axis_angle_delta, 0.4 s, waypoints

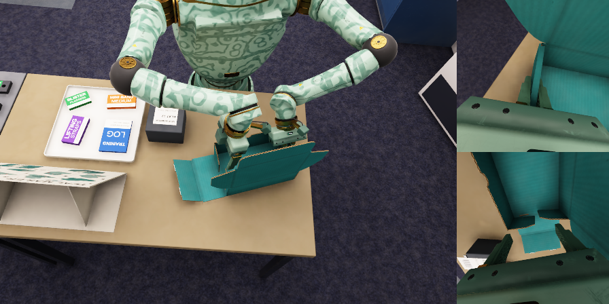R 540 -107 891, 3 -16 -99, 99 12 1, 88. L 557 112 794, 62 8 -78, 7 -100 -4, 10. Base. Camera 971 -241 1745, -44 15 -88, 20 98 6

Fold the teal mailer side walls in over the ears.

right position: 0.8 -4.4 0.2; rotation: 0.11 -0.06 -0.99 25.7; gripper: 4.6
left position: 0.1 0.3 -0.9; rotation: 0.91 0.20 0.36 2.8; gripper: 0.7
base: 0.0 0.0 0.0
